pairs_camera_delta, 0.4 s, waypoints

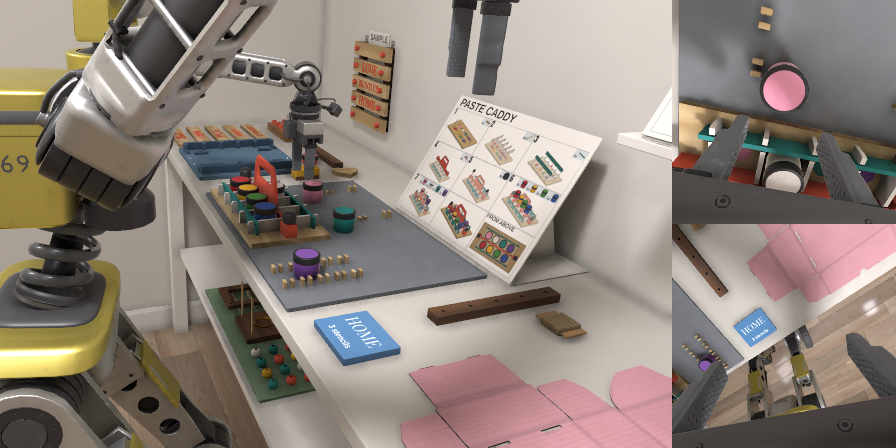R 141 -159 634, -6 93 37, 4 38 -93, 110. L -76 -124 1370, -6 93 36, 41 35 -84, 64. Base. Camera 487, 6 -93 -37

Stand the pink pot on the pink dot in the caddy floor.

R: position x=+0 y=+0 z=+0 | L: position x=+25 y=+2 z=+22 rotation rx=+0.6 ry=+0.2 rz=-0.3 | base forward=+0 left=+0 turn_left=+0.0
